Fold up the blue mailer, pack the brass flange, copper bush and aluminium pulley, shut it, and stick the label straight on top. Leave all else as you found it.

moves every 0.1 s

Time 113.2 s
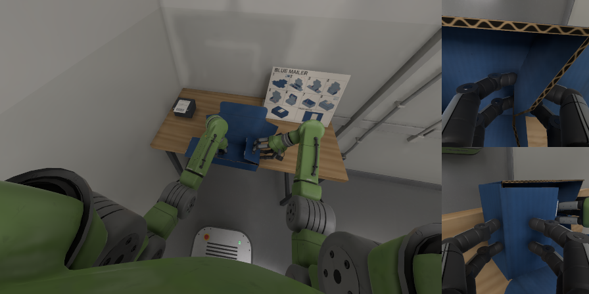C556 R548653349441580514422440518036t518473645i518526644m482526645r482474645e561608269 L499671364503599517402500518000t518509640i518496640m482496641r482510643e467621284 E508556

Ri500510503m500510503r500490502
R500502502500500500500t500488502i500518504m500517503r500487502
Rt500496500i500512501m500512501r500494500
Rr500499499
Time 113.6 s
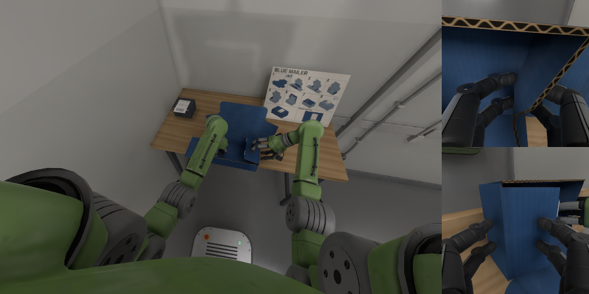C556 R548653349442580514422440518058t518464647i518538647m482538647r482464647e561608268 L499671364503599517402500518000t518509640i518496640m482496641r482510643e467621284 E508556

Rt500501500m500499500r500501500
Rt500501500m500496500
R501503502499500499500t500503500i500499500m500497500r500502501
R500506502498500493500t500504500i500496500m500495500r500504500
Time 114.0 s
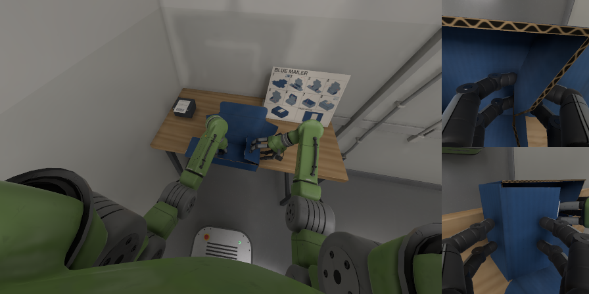C556 R548653350443581514421441519058t518466647i518540647m482539647r482465647e561608268 L499671364503599517402500518000t518509640i518496640m482496641r482510643e467621284 E508556

R498509502497500487500t500505500i500493500m500492500r500505500
R497510502496500484500t500501500i500497500m500497500r500502500
R497510502495500482500t500508498i500489498m500488498r500511498
R498510503495500482500t500518495i500475494m500475494r500525493
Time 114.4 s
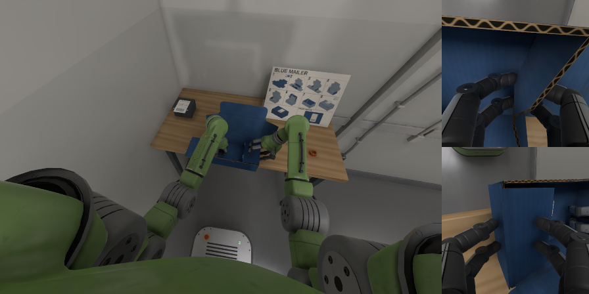C556 R547657350464593508410463522044t518472646i518532646m482533646r482473646e557608269 L499671364503599517402500518000t518509640i518496640m482496641r482510643e467621284 E508556

R499510503496500482500t500518495i500475493m500474493r500525492
R499510503497500484500t500513497i500486497m500484496r500519495
R498510503497499486500i500496500m500494499r500514496
R497510502497499487500t500508498i500497500r500513496
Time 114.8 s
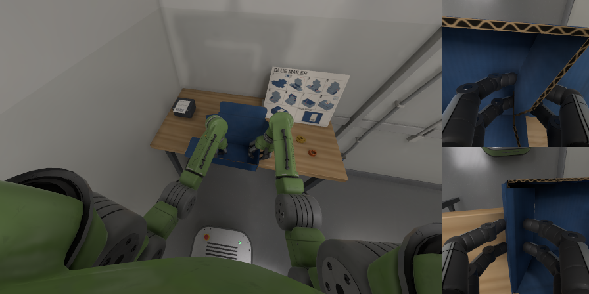C556 R548660350486599504404486522019t518483644i518517643m482518643r482483643e553608272 L499671364503598517402500518000t518509640i518496640m482496641r482510643e466621285 E508556

R498511502497500489500t500507498i500496499m500495499r500513496
R499511502498500494500t500507498i500495499m500494499r500513496
R500511502499500500500t500507498i500494499m500494499r500513496
R501510502t500507498i500494499m500494499r500513496
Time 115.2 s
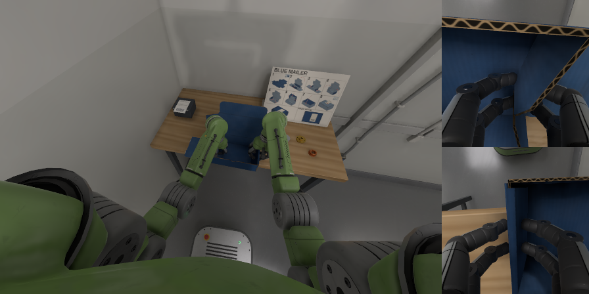C556 R549661350494600502403494523013t518485643i518515643m482515643r482486642e552608273 L499671364503598517402500518000t518509640i518496640m482496641r482510643e467621285 E508556

R501510501500500503500i500491497m500491497r500513496
R502510501500500505500t500507498i500490496m500489496r500514495
R503510501500500508500t500508497i500488495m500488495r500515494
R504510501500499509500t500508497i500487495m500487495r500516494
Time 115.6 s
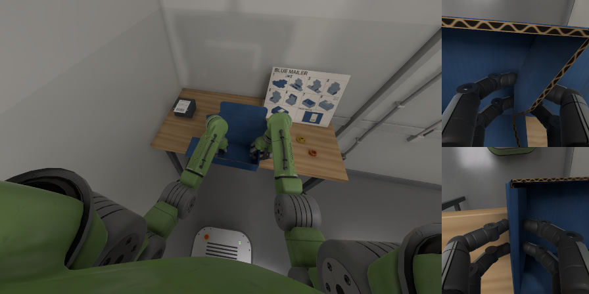C556 R550661350489599504403488523012t518487643i518515643m482515643r482487642e553608272 L499671364503598517402500518000t518509640i518496640m482496641r482510643e467621285 E508556

R504510501501500509500t500509497i500486494m500485494r500516494
R504509501501500509500t500508497i500483493m500483493r500516494
R504509501501500509500t500508496i500481491m500481491r500516493
R504509501t500508496i500479490m500479490r500517493
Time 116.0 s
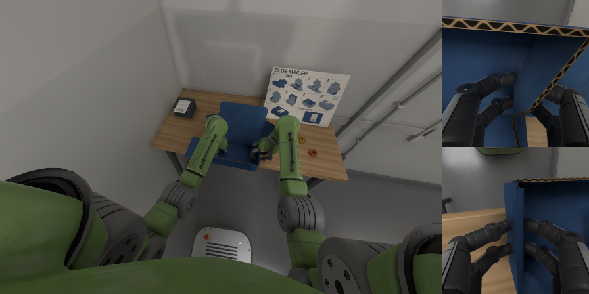C556 R550661349476597507406475522012t518489641i518517643m482517643r482489641e555609271 L499671364503598517402500518000t518509640i518495640m482496641r482510643e467621285 E508556

Rt500508496i500478489m500477489
Rt500509497i500476489m500476488r500518493
Ri500475487m500475487r500519492
Rt500510496i500474487m500474486
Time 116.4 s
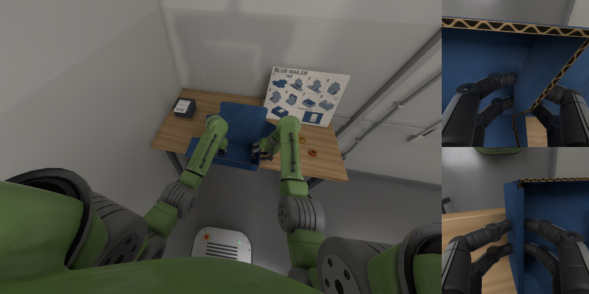C556 R550661349476597507406475522011t518489641i518516643m482517643r482490641e556609270 L499671364503598517402500518000t518509640i518496640m482496641r482510643e467621285 E508556

R502508501t500511495i500473486m500473485r500520490
Ri500472485m500472485r500521490
Rt500512494i500471484m500471484r500522489
R502508501499500502500
R503507501500500507500
R504505501501500512500
R504504501502500514500
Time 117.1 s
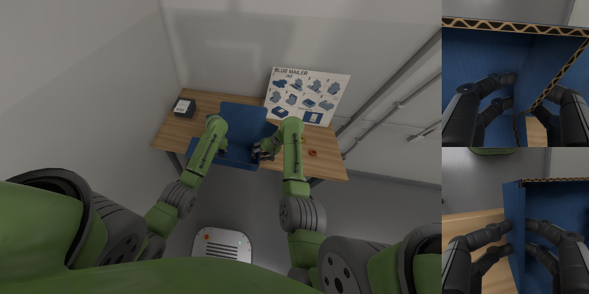C556 R551661349469595508408468522011t518490641i518517643m482517643r482490640e557609270 L499671364503598517402500518000t518509640i518495640m482496641r482510643e467621284 E508556

R504502501503499514500
R503502501502499510500t500510496i500470482m500469482r500521490
Ri500469481m500468481r500521491
Rt500509497i500468481
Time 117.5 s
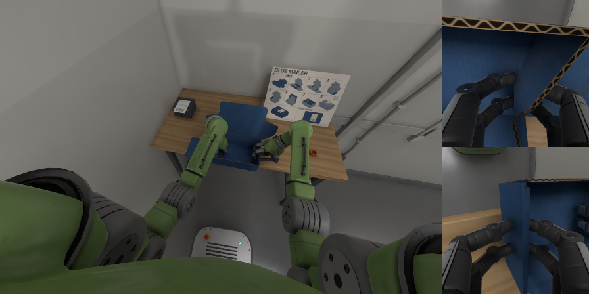C556 R551661349458590511412457520010t518491641i518518644m482518644r482490640e559610268 L499671364503598517402500518000t518509640i518496640m482496641r482510643e467621284 E508556

hold
Rm500468480
hold
hold
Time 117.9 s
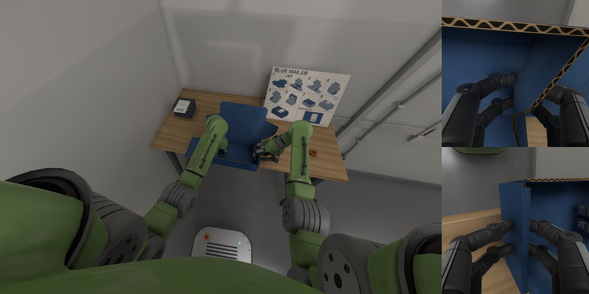C556 R551661349458590511412457520008t518491641i518515643m482515643r482490641e559610269 L499671364503598517402500518000t518509640i518496640m482496641r482510643e467621284 E508556

Ri500472482m500471482
Ri500476485m500475485
R501502502499500500500
R500504502498500494500
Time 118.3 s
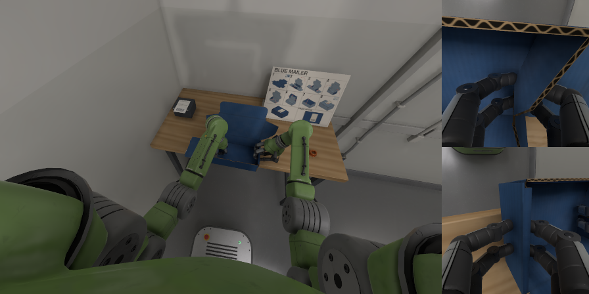C556 R551661349458590510412457520005t518491641i518512642m482513642r482490640e559610269 L499671364503598517402500518000t518509640i518496640m482496641r482510643e467621284 E508556

R499506502497500487500
R498508502495500483500
R498510502495500482500
R498513502495500482500m500477487
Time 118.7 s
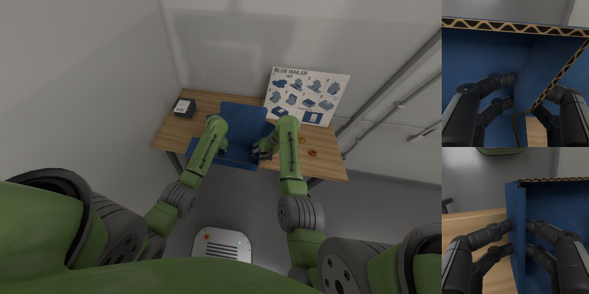C556 R551662349481598505405480523004t518491641i518511640m482511640r482491641e555609271 L499671364503598517402500518000t518509640i518496640m482496641r482510643e467621285 E508556

R498515502495500481500t500510495i500479488m500478488
R498517502494500481500t500513493i500481491m500481491r500523488
R499518502494500482500
R500518501496500489500
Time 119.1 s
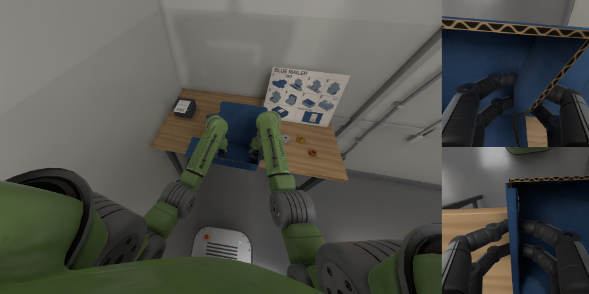C556 R550662350508600499403508523003t518490641i518509639m482509639r482490641e550607275 L499671365503598517402500518000t518509640i518496640m482496641r482510643e467621285 E508556

R501518501t500513493i500483493
hold
hold
L501514496500500499500t500493498i500510496m500510495r500487494
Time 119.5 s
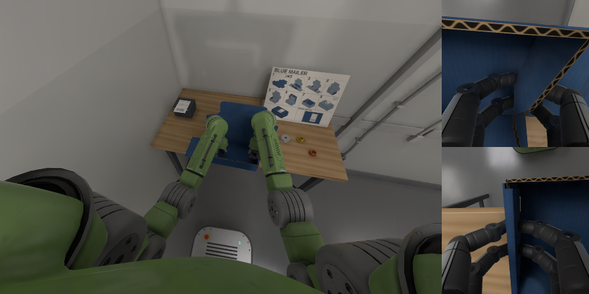C556 R550662350512599499403512523003t518489641i518509638m482509638r482490641e549607276 L499671364503598517402500518000t518509640i518495640m482496641r482510643e467621285 E508556

L498504496499500500500t500499500i500501500m500501500r500499500
L498502497t500501500i500499500m500499500r500501500
Lt500502500m500499500r500501500
Lt500502499i500499499m500498499r500501499
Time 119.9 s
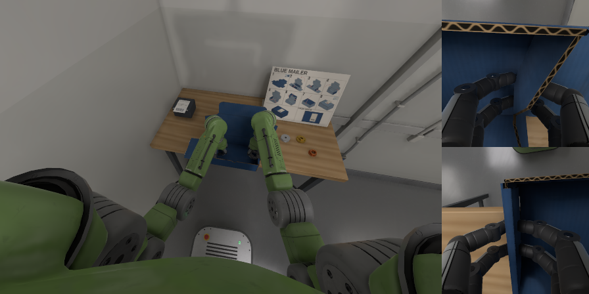C556 R550662350512599499403512523003t518489641i518508638m482509638r482490641e548607275 L498670363503599516402500518002t518511641i518493641m482494642r482513644e466621284 E508556

R502517500 Lt500502500i500498500m500498500r500502500
R501514500 Lt500514503i500484503m500484502r500513501
R501511500499500500500 Lt501526505i500477505m500476504r500520502
R501508500 Lt501537505i500471505m500472504r500523502
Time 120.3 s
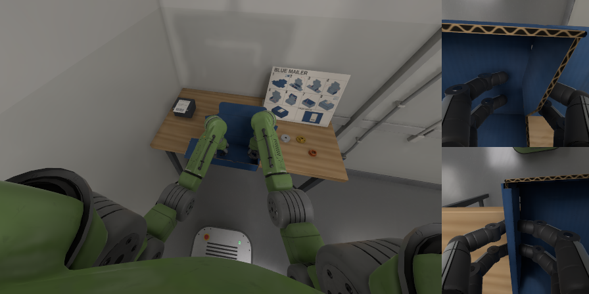C556 R549662349512599499403512522003t518489641i518508638m482509639r482490641e548607274 L498670362504598517402501518030t518526643i518479643m482477645r482527645e466621283 E508556

R501506500500501500500 L500501501498501500500t501542502i500465504m500474503r500522502
R500506501 L495486501487506502500t501544498i500461500m500477501r500520501
R500506501 L490467501478513503500t500531496i500458497m500480500r500519500
R500506501499500500500 L488454503486526498500t500501501i500481498
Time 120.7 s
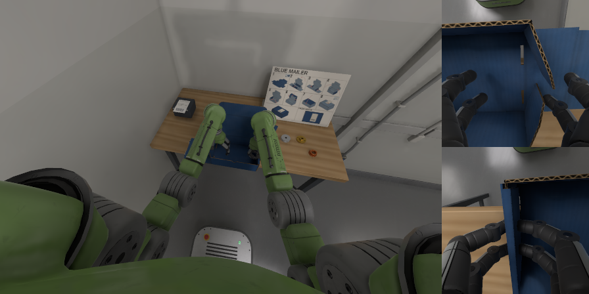C556 R549662349512599499403512523003t518489642i518508639m482509639r482490641e548607273 L495661361502600498405503531123t519574643i518435645m482449647r482552647e467613290 E508556

R501506500 L486458502497536491500t499486504i500501501
R503506497 L487472500503541489500t499483503i500511502m500497500
R506506496 L489486499505541490500
R511506496 L494496499505542493500i500505501
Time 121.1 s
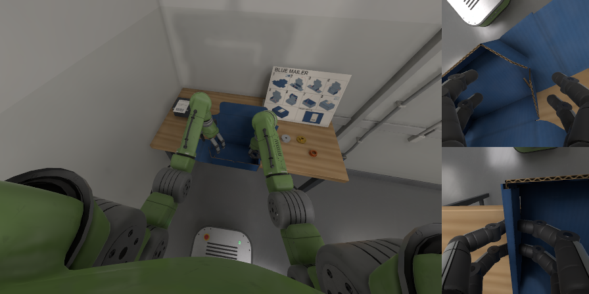C556 R551661349512599499403512523003t518489642i518508639m482509639r482490642e549607273 L491651361516599497439512578098t518556646i518442646m482444647r482556646e464609292 E508556

R515506496499499500500 L497500498506542494500
R517506496 L499501499507541495500
R518506496500499500500 L499504499507541495500
R517506496 L497517501507538497500e497511501
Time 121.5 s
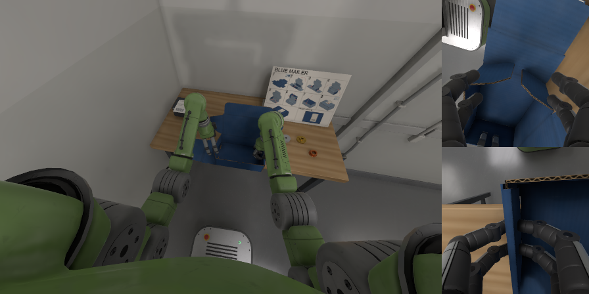C556 R557661348512599500403511521003t518489642i518508639m482510639r482490642e550608271 L490652361521598495496506600096t518556646i518444647m482444647r482556646e462613292 E508556

R515506496499499499500 L496530502507533498500
R512506496 L499524501504520499500
R509506497 L503508500502507500500
hold
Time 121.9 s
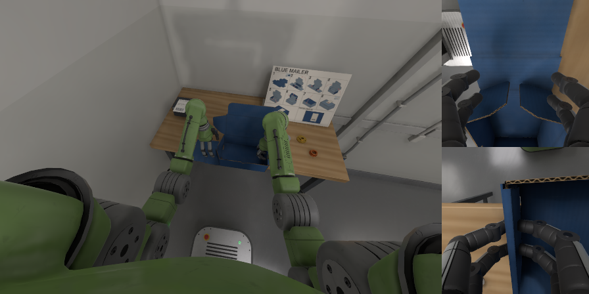C556 R560661347512599500403512520003t518489642i518508639m482510639r482490642e552608271 L490659362521598494520501598096t518556646i518444647m482444647r482556646e462617292 E508556

Rt500511495i500487495m500486494r500518490 L502500498
Rt500504498i500495498m500495498r500507497
Rt500499500i500500501m500500501r500499500
Rt500499500i500501500m500501500
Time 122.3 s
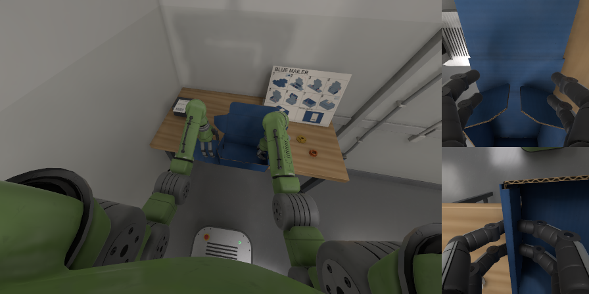C556 R561661347513599499403512521006t518487642i518509639m482511639r482488642e552608271 L490659362520598495520501598096t518556646i518444647m482444647r482556646e462617292 E508556

Rt500499500i500502501m500502501r500499500
Rt500498500i500502500m500502500r500499500
hold
hold
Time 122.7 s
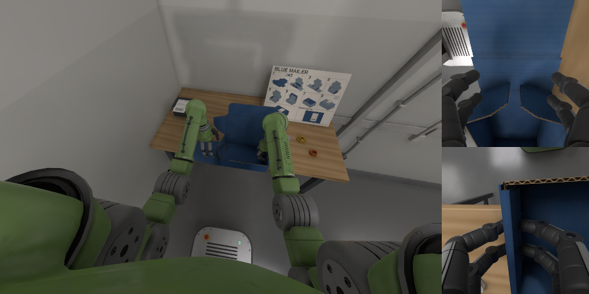C556 R561662346513599499403513521010t518485642i518512640m482513640r482487642e551608270 L490659361520598495520501598096t518556646i518444647m482444647r482556646e461617291 E508556

hold
Rt500501500
hold
Rm500499500
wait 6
R500499498 L500499498
R499498497 L499498496
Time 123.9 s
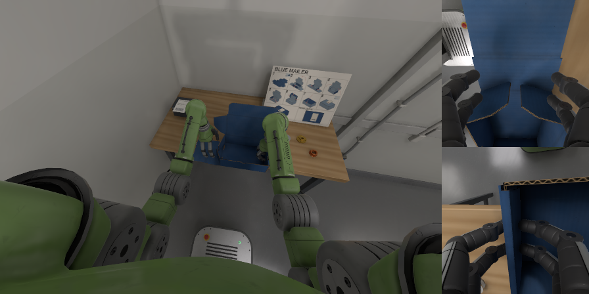C556 R561662346513599499403513521010t518486642i518512640m482512640r482487642e551608270 L490659361520598495520501598096t518556646i518444647m482444647r482556646e461617291 E508556

R499498497 L499498496
hold
hold
hold
Rt500497501i500503501m500503501r500496501
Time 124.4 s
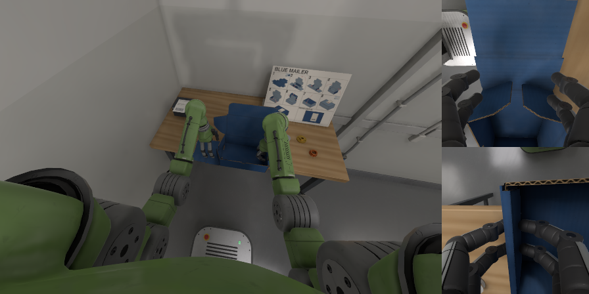C556 R560662346513599499403513521010t518486642i518512640m482512640r482487642e551608270 L489659361520598495520501598096t518556646i518444647m482444647r482556646e461617291 E508556

Rt500486503i500514504m500514504r500485503
Rt500479504i500523506m500522506r500478504
Rt500476503i500526505m500526505r500475503
Ri500519503m500519503
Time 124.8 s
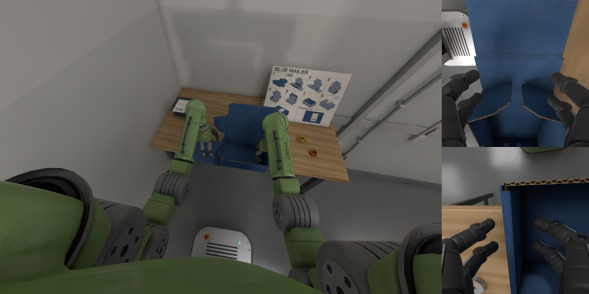C556 R560662346513599499403513521057t518462646i518536646m482536646r482463647e551608270 L489659361520598495520501598096t518556646i518444647m482444647r482556646e461617291 E508556

Rt500491500i500511501m500511501r500490500
Ri500505500m500505500r500495500 L500499499
Ri500503500
hold
Rm500501500
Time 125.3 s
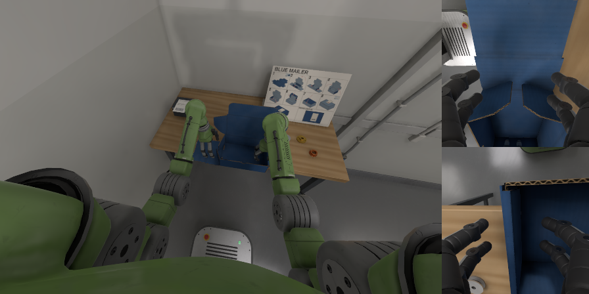C556 R560662346513599499403513521071t518457646i518543646m482543647r482456647e551608270 L489659361520598495520501598096t518556646i518444647m482444647r482556646e461617291 E508556

R500493499500499503500
R500476501501498509500
R497463504501497511500
R488463508500498508500
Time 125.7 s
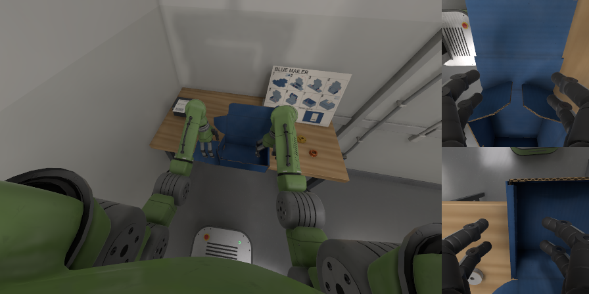C556 R559652347502600500402501518071t518457646i518544646m482544647r482456647e553604271 L489659361520598495520501598096t518556646i518444647m482444647r482556646e461617291 E508556

R477473513
R466487516500500501500
R465497515
R479500508
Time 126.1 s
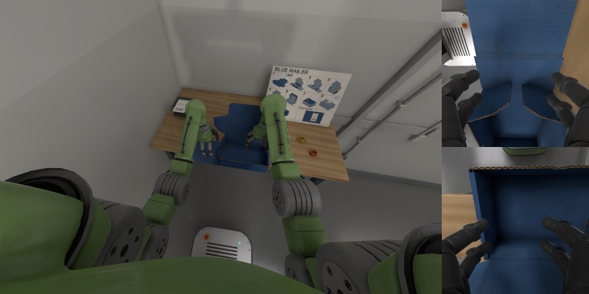C556 R548647353500600500402500517071t518457646i518544646m482544647r482456647e550598277 L489659361520598495520501598096t518556646i518444647m482444647r482556646e461617290 E508556

hold
hold
hold
hold
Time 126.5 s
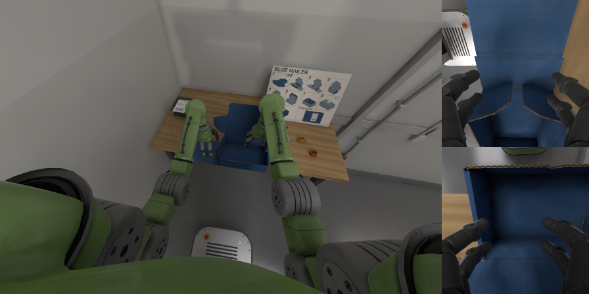C556 R546647354500600500402500518071t518457646i518544646m482544647r482456647e549598278 L489659361520598495520501598096t518556646i518444647m482444647r482556646e461617291 E508556

R499500499
R498500500 L498500500 B500499500
R496500501 L496500500 B499497499
R494499502 L493499501 B498494499
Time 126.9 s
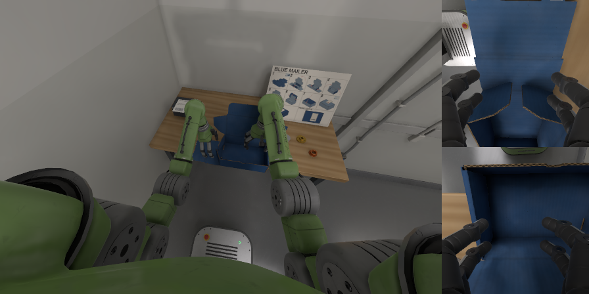C556 R545647354500600500402500518071t518457646i518544646m482544647r482456647e549598278 L489659361521598495520501598096t518556646i518444647m482444647r482556646e461617290 E508556

R492499502 L491499502 B497492498
R490499503500499500500 L490498503 B497490498
R488500505 L488499503 B496488497
R485499506 L485499505 B496486497
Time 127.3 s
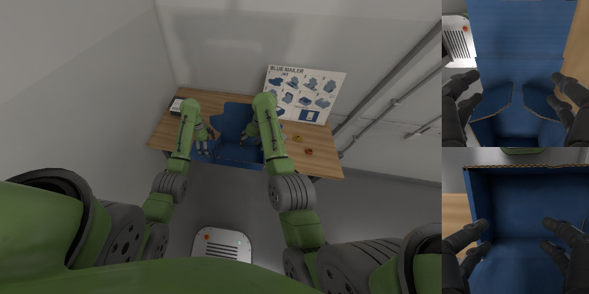C556 R540647357500600500401500517071t518457646i518544646m482544647r482456647e546597281 L483659363521598495520501598096t518556646i518444647m482444647r482556646e459616292 E508556

R484499506 L484499505500499500500 B496486497
R483499506 L484499505 B496486497
R484499506501499500500 L483500505 B495485497
R484499505 L483499505 B495485497
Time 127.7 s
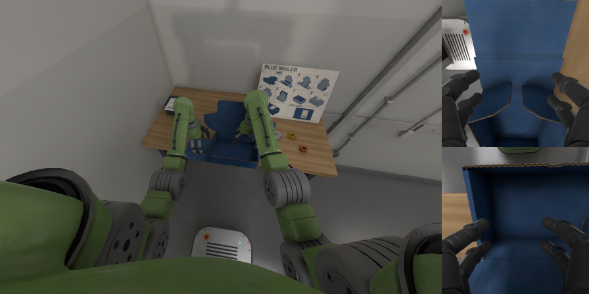C556 R533647360500600500401500516071t518457646i518544646m482544647r482456647e544596284 L476659365521598495519501598096t518556646i518444647m482444647r482556646e456616294 E508556

R485499505 L485498504501499500500 B496486497
R487499505 L487499503 B496488497
R488500504500499501500 L488500503 B497490498
R491500503 L491500502 B497492499
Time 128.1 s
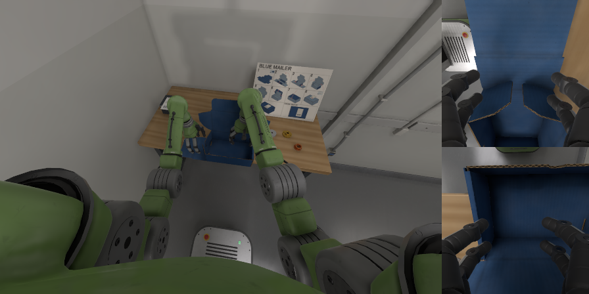C556 R528647362500600500401500515071t518457646i518544646m482544647r482456647e541595287 L471659367521598496518501598096t518556646i518444647m482444647r482556646e454616295 E508556

R493499502 L493499502 B498494499
R495499500 L496499501 B499496499
R498499499
hold
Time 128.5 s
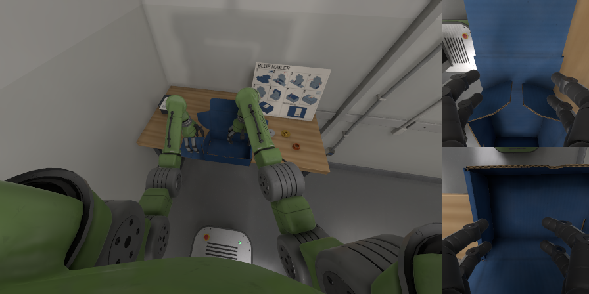C556 R526647363500600500401500515071t518457646i518544646m482544647r482456647e541594288 L469659368521598496518501598096t518556646i518444647m482444647r482556646e454615296 E508556

hold
hold
L500499498
hold
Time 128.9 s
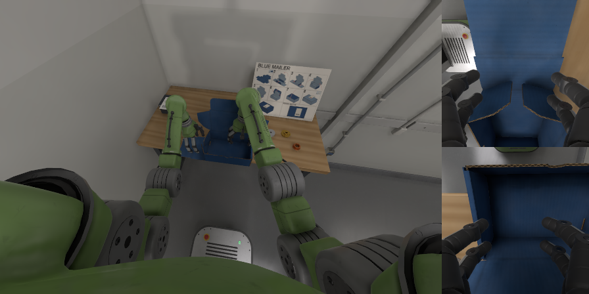C556 R526647363500600500401500515071t518457646i518544646m482544647r482456647e541594287 L470659368521598496518501598096t518556646i518444647m482444647r482556646e454615295 E508556

hold
hold
R493514501
R487528503
R489537502
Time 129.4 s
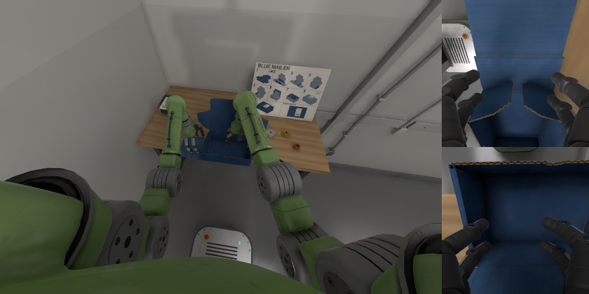C556 R524653364500600500401500515071t518457646i518544646m482544647r482456647e540597289 L469659368521598496518501598096t518556646i518444647m482444647r482556646e454615295 E508556

R495537501 L502501499t500501500
R499532499 L514507499500498500500
R500524499 L526512499501497501500
R501517498 L531510497
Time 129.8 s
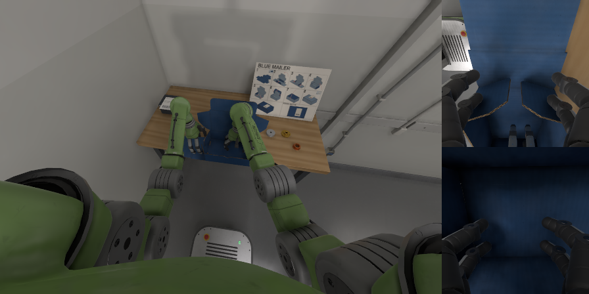C556 R522666364500600499401500515071t518457646i518544646m482544647r482456647e539602289 L475662368521598496516500599097t518557646i518444647m482444647r482556646e456617295 E508556

R501512499 L531505495
R500513499 L528502494m500499500r500501500
R500515499 L527501495
R501516497 L525501496
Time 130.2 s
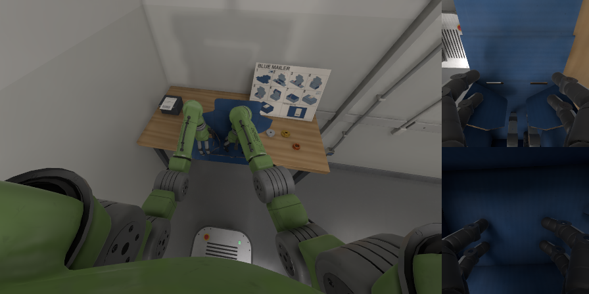C556 R522670366500600501401499515070t518456646i518542646m482542646r482453646e539604290 L486663367520598497515500599097t518557646i518444647m482445647r482556646e461618295 E508556

Ri500502501r500503501 L525501498
Rt500500501m500503501r500504502 L516501500r500502500
Ri500503502m500503501 Lm500496499
Rt500499501m500503501r500505502 L501500501
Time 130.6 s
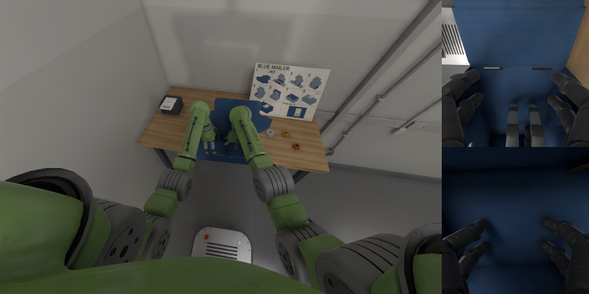C556 R522669366500600501401500515070t518457646i518543646m482543646r482454646e539604291 L492663367520598497515500599097t518557646i518444647m482445647r482556647e463618296 E508556

Rm500503501 L496500501500499498500t500502500i500497500m500494499r500504500
Rt500498500 L474498503498498493500t500506501i500493500m500488499r500509500
Ri500503501 L450495506496495487500t500506500m500487498r500510499
Rt500497500r500504501 L437490506493486482500m500488498r500509499
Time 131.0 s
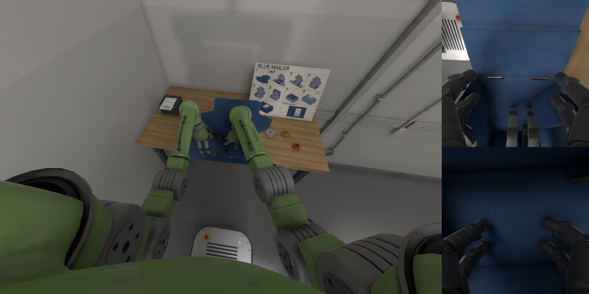C556 R522669366500600501401499515070t518458647i518544646m482544647r482455646e539604291 L485663367527596496513501599106t518561647i518439647m482440647r482561647e456618296 E508556

Rt500497500i500502501m500503500r500504501 L439487503490477481500m500496500r500501500
L451485499488472485500m500503501r500498500
Rr500505501 L464486495487469489500
L474487492486467491500r500498500
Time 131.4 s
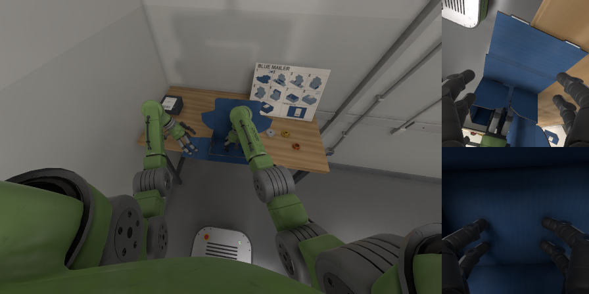C556 R523669366500600501401499515072t518455647i518543646m482543647r482455646e540604291 L462656367552585498475518595110t518563646i518437647m482435646r482564646e445613294 E508556

L478488491486467491500m500502500
Ri500503502r500506502 L480490490487468490500
L480494488487468490500
Ri500503502m500504501r500506502 L481499485485469489500
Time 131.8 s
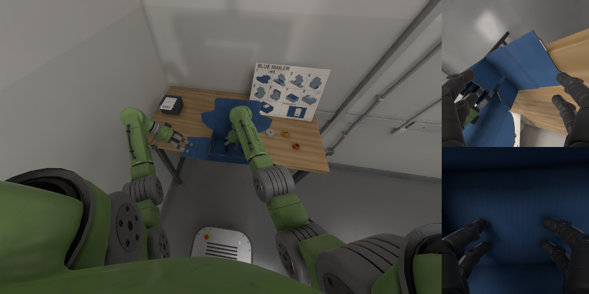C556 R522669366500600501401499515073t518455647i518543646m482545647r482455646e539604291 L453651363562578510439540568110t518563646i518437647m482437647r482563646e441612286 E508556

Rt500501500 L481503483484470487500
Ri500504502r500507501 L481508480483471485500
Rm500501500 L481511478483471484500
Rt500501500r500507501 L481515478484471484500
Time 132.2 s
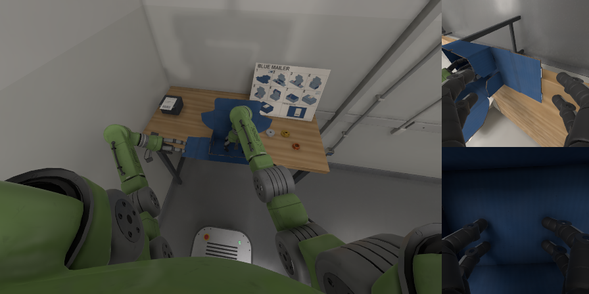C556 R522669366499600501401499515072t518455647i518544647m482546647r482455647e539604291 L444653354570568522429566525110t518563646i518437647m482437647r482563646e440612275 E508556

Ri500504501m500500499 L481519480484472485500
Rr500507501 L482528484486477487500
Rm500498500 L483538488488481489500
Rm500498500r500507501 L482554492490483491500
